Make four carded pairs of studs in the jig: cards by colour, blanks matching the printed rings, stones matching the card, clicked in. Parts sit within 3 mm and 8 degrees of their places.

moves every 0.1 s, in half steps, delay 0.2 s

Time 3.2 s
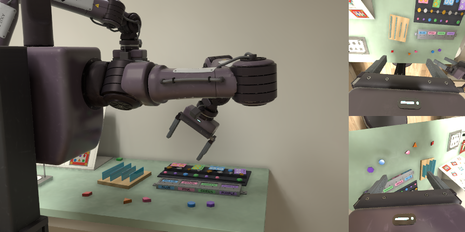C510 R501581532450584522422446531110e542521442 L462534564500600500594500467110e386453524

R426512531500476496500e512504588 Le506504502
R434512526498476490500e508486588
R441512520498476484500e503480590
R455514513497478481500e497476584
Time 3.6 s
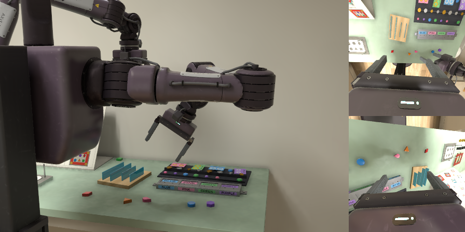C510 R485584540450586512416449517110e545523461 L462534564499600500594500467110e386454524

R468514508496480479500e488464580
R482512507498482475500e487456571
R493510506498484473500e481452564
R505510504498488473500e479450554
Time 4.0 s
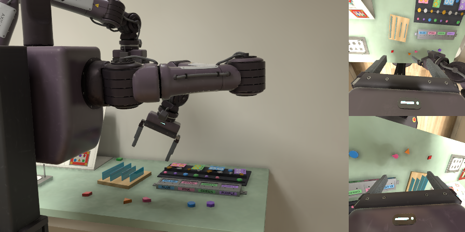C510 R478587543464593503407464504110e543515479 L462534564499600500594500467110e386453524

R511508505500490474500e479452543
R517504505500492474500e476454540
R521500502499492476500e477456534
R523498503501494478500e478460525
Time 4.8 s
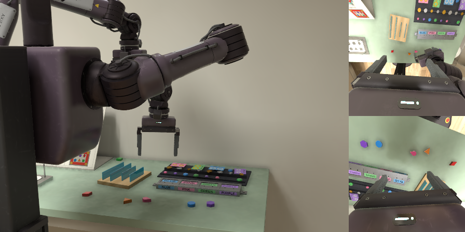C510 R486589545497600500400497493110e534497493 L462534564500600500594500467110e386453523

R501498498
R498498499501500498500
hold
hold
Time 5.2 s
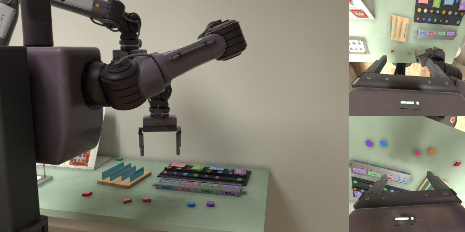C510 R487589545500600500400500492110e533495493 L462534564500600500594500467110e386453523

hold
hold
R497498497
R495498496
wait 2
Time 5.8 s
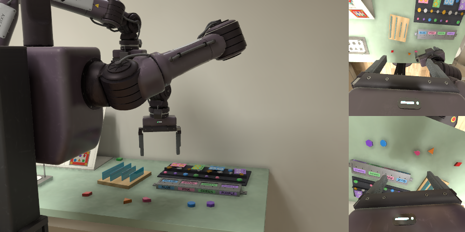C510 R487589545500600500400500492110e533495493 L462534564500600500594500467110e386453523

R506498492500500500460 L482502507500486500460
R515500485500500500460 L465508515500466500460
R509502489500500500460 L460514513501440498460
R498502495 L459520509501416498460e471508542
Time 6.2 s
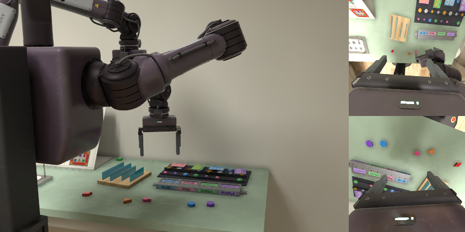C510 R488589544500600500400500492110e535496491 L460535566500600500597500474109e384453525

R495502496500500500460 L457528508498404499466e466522568
R497504497500500500466 L455534509500398500500e465528572
R496506500 L456540505500398500500e468528560
R491506501 L461544501500398500500
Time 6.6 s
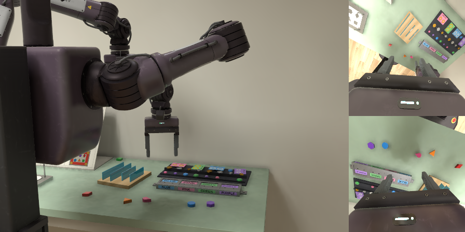C510 R489590543500600500400500492067e535497491 L451540568501600499592499538060e375457537

R482506506 L468548497500396500500
R476506509 L476552494500398500500
R475506513 L478556495500398500500
R475508513 L478558495500396500500
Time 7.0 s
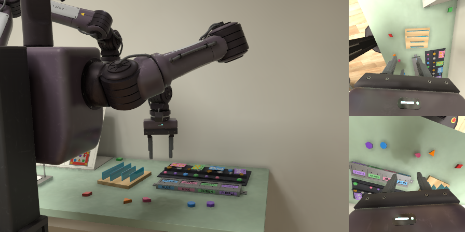C510 R486592544500600500400500492055e533497494 L444550568501600500538500593055e369464549

R471508512 L481558494500396500500e493540541
R470508509 L482560492498396499500e495542537
R473506508 L479560493498396499500e492546540
R477506508 L475560498500396500500e488548538
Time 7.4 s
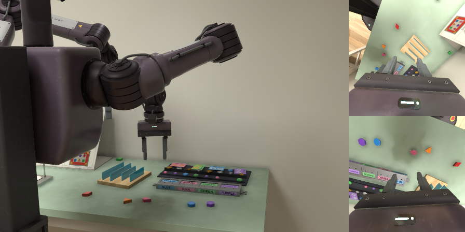C510 R481594547500600500400500492055e530497500 L440564568500600500460500592055e366473558

R482508506 L471558501500396500500e486548533
R486508503 L470558500500396500500e484544528
R486506503 L470556500500396500500e486538522
R485506504 L468552499500398500500e482538521
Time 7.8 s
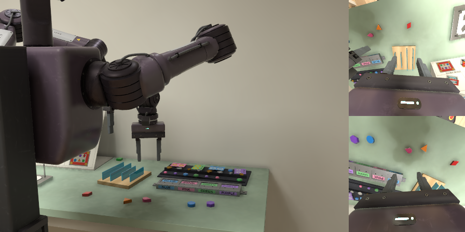C510 R477595548500600500400500492055e528498504 L435576568500600500411500545055e364481564

R485508504 L470548500500396500500e481542520
R486506503 L469546502500396500500e479544519
R486504503 L469540502500396500500e476540516
R486504503 L467536501500398500500e475538513
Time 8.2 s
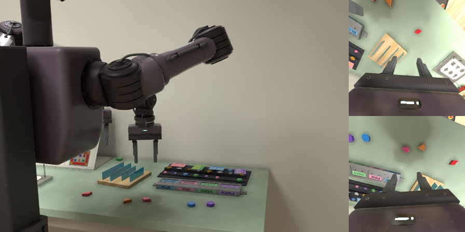C510 R474597550500600500400500492055e526498507 L428588568500600500406500467055e359490569

R487504501 L469530502500400500500e474536510
R488502502 L471522501500408500500e478530506
R491502501 L478516499500430500500e481522503
L487510499500456500500e490514502
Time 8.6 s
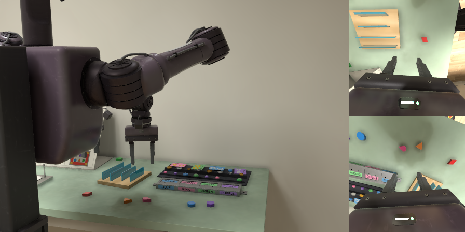C510 R471599551500600500400500492055e524499510 L421597569501600500464500407055e352499572

L494502498500478500500
hold
L499500497
hold
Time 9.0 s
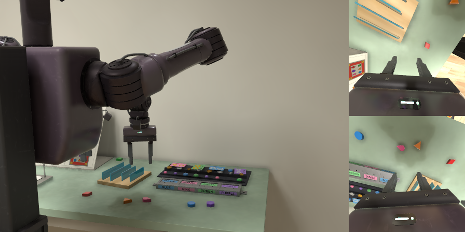C510 R470599551500600500400500492055e524499510 L418599569501600500493500400055e350501572

R498500499
hold
hold
L499496497
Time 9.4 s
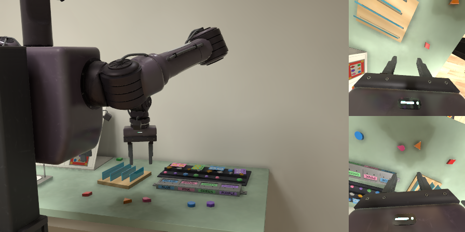C510 R470599551500600500400500492055e524499510 L418599569500600500493500400055e350501572

hold
hold
hold
B503499497
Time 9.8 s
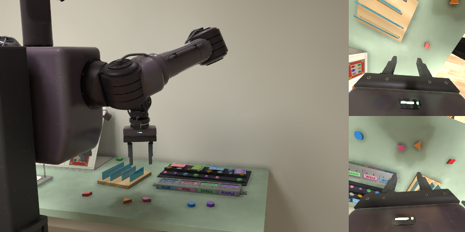C510 R470599551500600500400500492055e524499510 L418599569500600500493500400055e350501572

B510497489
B520494478
B530491468
B537488461
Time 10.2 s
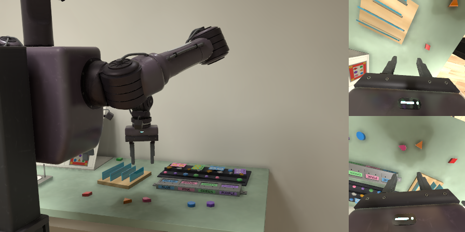C510 R474598552500600500400500496055e528499510 L424598572501600501489501401055e356501578

B540486457
B540486456
B538488459
B532490465
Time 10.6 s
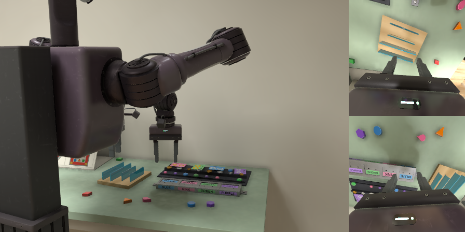C510 R498599558500600500400500509055e544499509 L450599584500600500477500403055e383501598

R495496496 B523492474
B513495485
hold
hold
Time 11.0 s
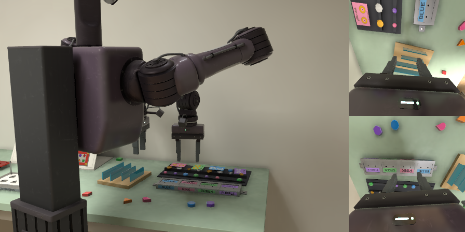C510 R513599559499600500401499517055e555499506 L467599589500600500468500405055e401501609

hold
hold
hold
hold
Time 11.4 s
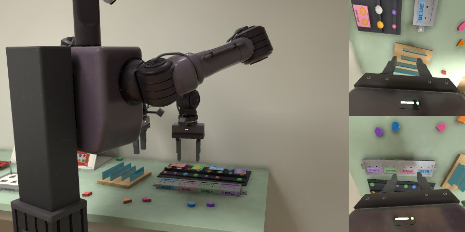C510 R511599558500600500401500517055e554499506 L466598589501600500469500405055e400501609

hold
hold
hold
hold
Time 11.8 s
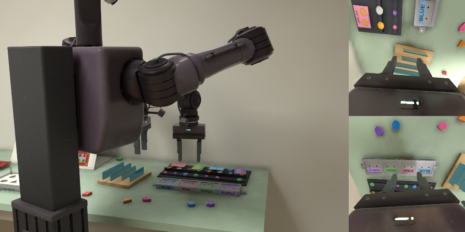C510 R512599559500600500401500517055e554499506 L466599589500600500468500405055e401501609

R512500507 L508500506
R527502518 L522502514
R549502534 L539502525
R568504549 L554502536
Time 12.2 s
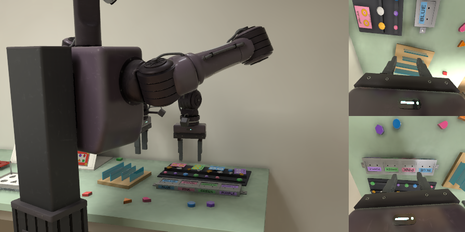C510 R515599561500600500401500517055e555500506 L469599591501600500469500405055e403501609

R580504556e494502515 L562504542
R584504558e489502521 L565504545
R583504560e486506529 L564504545
R581506559 L564506543
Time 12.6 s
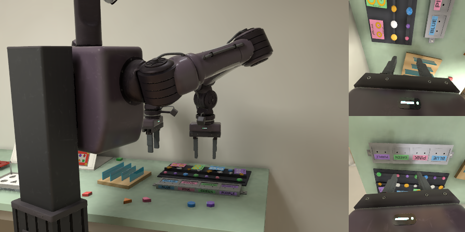C510 R532600573500600500401500517055e554500509 L482600600500600500468500405055e413503607

R581504559 L564506545
R582504557 L564504545
R580504556 L562502542e569512471
R573502553 L557502540e566512467
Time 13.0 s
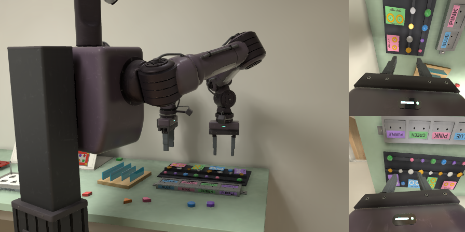C510 R551602587499600500401499517055e550504517 L497602610500600500468500405055e427506603

R553500538e466536549 L542500529
R532500522 L525500517
R513498510 L508500508
hold
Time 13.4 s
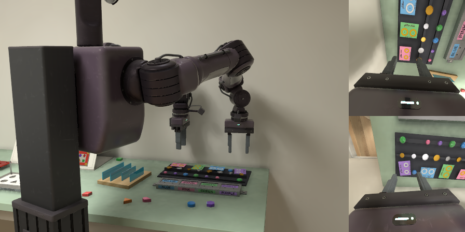C510 R564603596499600500401499517055e543509526 L507602617500600500468500405055e438508598

L496498498
hold
hold
hold
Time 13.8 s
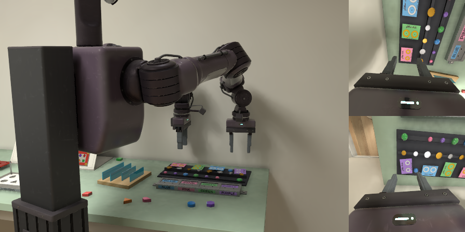C510 R564603596500600500401500517055e543510527 L508602617500600500468500405055e438508597

R498500495
L494500498
hold
hold
hold
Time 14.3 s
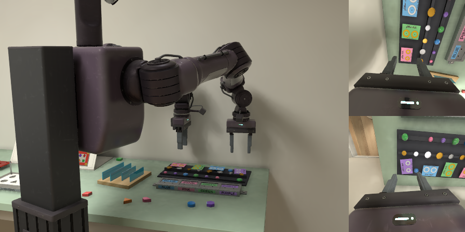C510 R564603596500600500401500517055e543510526 L507602617500600500468500405055e438508598

R497506497 L496506498
R497518497 L496516498
R497530497 L498530499
R499540497 L498540499
R499546497e489544515 L498548499
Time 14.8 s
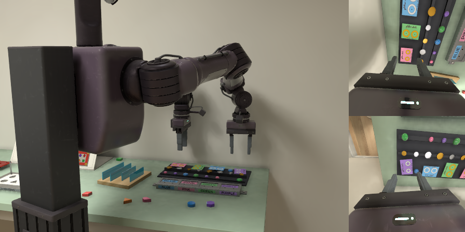C510 R564606596500600500401500517055e543512527 L507605617501600500469500405055e439510598

R497550497e487550514 L498550499
R497548497 L496546498
R497540497 L496542498
R497530497 L496532498
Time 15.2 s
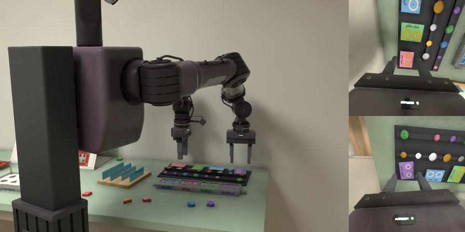C510 R565617596500600500401500517055e542520529 L508616618500600500468500405055e441517597

R497520497 L497520497
R497508497
L496500498
hold
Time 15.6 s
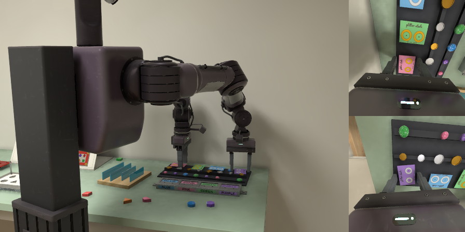C510 R565623596500600500401500517055e541524530 L508623618500600500468500405055e442520597

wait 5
R496496494500502500500 L496500498500502500500
hold
R497496497
R497498497500500500489 L497500497500500500489
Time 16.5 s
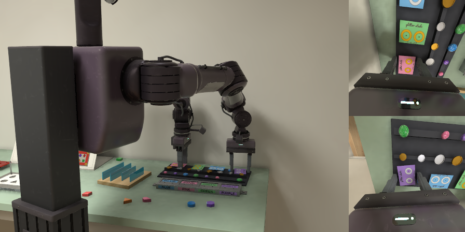C510 R565623596500600500402500518055e541524529 L508623618500600500468500405055e442521597

hold
L496498498
hold
hold
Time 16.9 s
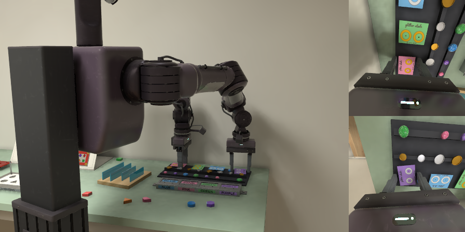C510 R565623596500600500402500518054e541524529 L508623617500600500468500405055e442521596

hold
R497496497 L496496498
R497486497 L496484498500500500497
R495474496 L496468498
R495458496 L496446498
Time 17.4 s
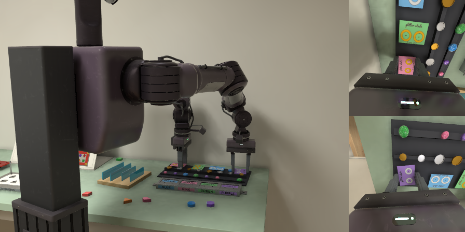C510 R565622596500600500402499518045e541523529 L508622618500600500468500405046e442520597

R493446495500498500500 L496432494
R487442486500488500500 L494426482500498500500e491454501
R477444473498472499500 L492428464500496500500
R460454452498446499500 L487442434500492500500
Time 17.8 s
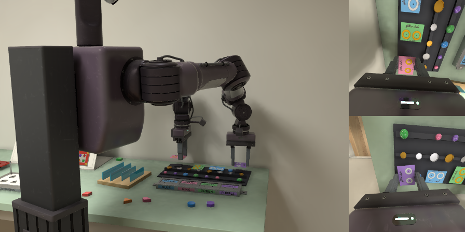C510 R564613596500600500401500516045e545516526 L507610617500600500468500405046e439511598

R443470434500422500500 L481460407500490500500
R434484426500410500500 L481478392500488500500
R431494422500406500500e521464450 L481494387499486502500e500498500
R428500424499406502500e520478454 L480500389497486501500e509494493
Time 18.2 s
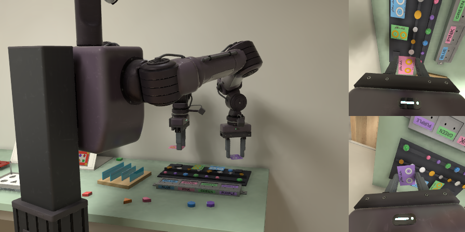C510 R555605584500600500405500469045e553505513 L505599601501600501474501403046e433505600

R430502424497408501500e520494459 L482500390498488499500e514486487
R433500428498410499500e513492464 L481508392500488500500e522496485
R438498432500414500500e508484471 L482518399500488500500e528514486
R452498449500436500500 L487524425498492499500
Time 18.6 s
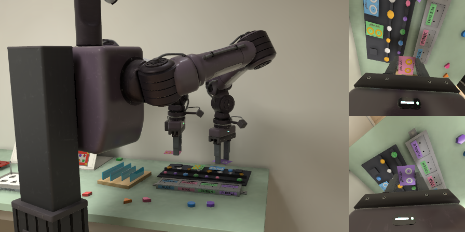C510 R540605568500600500449500414045e557501502 L501599576500600500484500401046e436503598

R470500470499462502500 L491526455498496499500
R484500487497482501500 L495516481
R493498497498494499500 L496504494
R496498498
